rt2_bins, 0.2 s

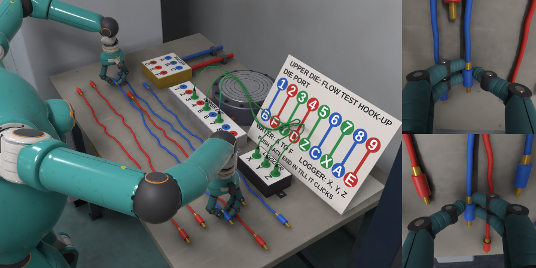R 454 -388 889, 2 -8 -100, 100 0 2, 8, tips 0 -13 144, 12 12 146, -12 14 146. L 462 380 886, 1 8 -100, -100 2 0, 9, tips 0 12 143, 12 -13 144, -12 -14 145. Base. Camera -18 -1030 1830, 40 65 -64, 85 -53 0

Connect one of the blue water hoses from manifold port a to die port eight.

0 129 132 154 131 130 124 255 128 128 128 128 128 128 128 128 128 129 127 153 126 127 132 255 128 128 128 128 128 128 128 128 128 128 128 128
